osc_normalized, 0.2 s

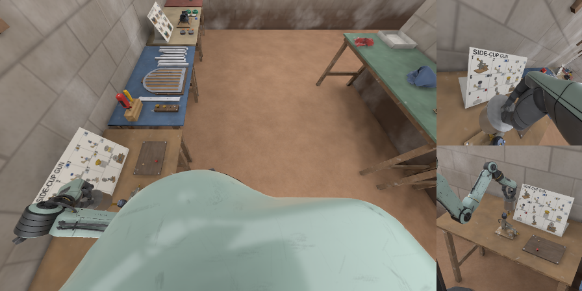R 397 457 284, 1 1 -100, 97 25 1, 6, tips 20 38 148, 21 72 150, 9 54 76, -13 52 67. Base. Camera 90 -25 942, 46 -18 -87, -36 -93 0

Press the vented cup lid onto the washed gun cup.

[0.000, 0.000, -0.016, 0.000, 0.000, 0.000, 1.00, 0.000, 0.000, 0.000, 0.000, 0.000, 0.000, 0.000, 0.000, 0.000, 0.000, 0.000, 0.000, 0.000, 0.000, 0.000]
